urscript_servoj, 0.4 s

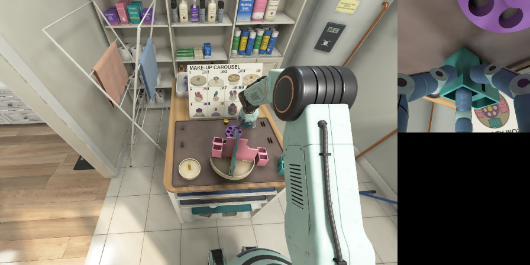R joints 3 41 85 -29 30 1, 634 -101 909, 31 -27 -91, 91 36 20, 17, tips 0 -17 146, 14 8 146, -14 8 146. Torso joints 286. Base. Camera 49 205 1533, 64 -4 -76, -6 -100 0
servoj([0.0593, 0.7211, 1.4908, -0.5058, 0.5221, 0.0094])
rq_move(224)
set_thumb([0.000, -0.017, 0.146])
set_index([0.014, 0.008, 0.146])
set_middle([-0.014, 0.008, 0.146])
set_torso([0.286])
set_base([0.000, 0.000, 0.0000])

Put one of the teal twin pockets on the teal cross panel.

servoj([0.0592, 0.7297, 1.4915, -0.5139, 0.5131, 0.0190])
rq_move(233)
set_thumb([0.000, -0.013, 0.146])
set_index([0.010, 0.006, 0.146])
set_middle([-0.010, 0.006, 0.146])
